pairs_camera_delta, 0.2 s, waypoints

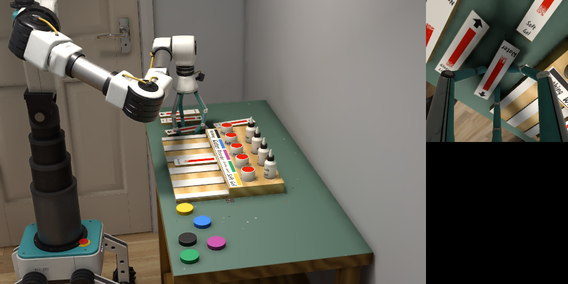R -90 -41 2025, 1 90 43, 37 39 -84, 53, tips 0 -33 200, 28 17 200, -28 17 199. Base. Camera 842, -1 -90 -43

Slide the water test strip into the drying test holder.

position x=+0 y=+0 z=+0 rotation rx=+0.1 ry=+0.0 rz=+0.1 grip=-17 thumb thumb_x=+0 thumb_y=+7 thumb_z=-2 index index_x=-8 index_y=-5 index_z=-2 middle middle_x=+7 middle_y=-5 middle_z=-2 | base forward=+0 left=+0 turn_left=+0.0
